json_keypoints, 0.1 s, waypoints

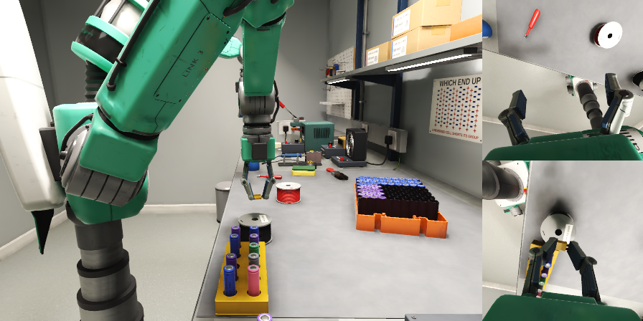R 338 -217 112, 0 1 -100, 91 -41 0, 20. L 523 145 260, 0 0 -100, 0 -100 0, 116. Base. Camera 1 -796 328, 44 87 -20, 89 -46 -3
{"right": {"points": [338.0, -217.7, 231.7, 319.5, -208.8, 111.7, 356.4, -225.4, 111.6]}, "left": {"points": [523.0, 144.9, 380.4, 522.9, 77.0, 260.4, 522.9, 213.0, 260.5]}, "base": [0.0, 0.0, 0.000]}

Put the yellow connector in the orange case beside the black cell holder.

{"right": {"points": [386.0, -238.5, 241.8, 370.9, -232.2, 121.8, 401.3, -244.7, 121.8]}, "left": {"points": [524.2, 145.8, 379.6, 524.0, 77.9, 259.5, 524.0, 213.9, 259.6]}, "base": [0.2, -0.2, 0.000]}
